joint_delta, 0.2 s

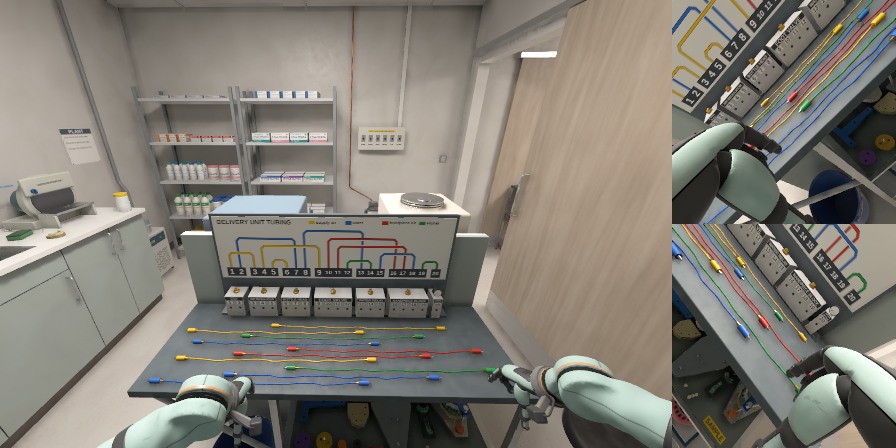R joints 17 76 -32 105 68 -51 44, 450 -403 98, 0 0 -100, 99 10 0, 61, tips 13 -10 103, 13 89 104, 6 37 63. L joints 30 43 -41 117 52 -98 86, 447 174 96, -1 0 -100, -100 1 1, 61, tips 13 10 103, 13 -89 104, 6 -37 63. Torso joints 361. Base. Head -2 20. Camera 100 -5 670, 93 -4 -38, -4 -100 0

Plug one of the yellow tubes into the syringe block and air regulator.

R508493495490504496495500t500500500i500500500m500500501 L503498499489500507494500t500500500i500500500m500500501 B515502499
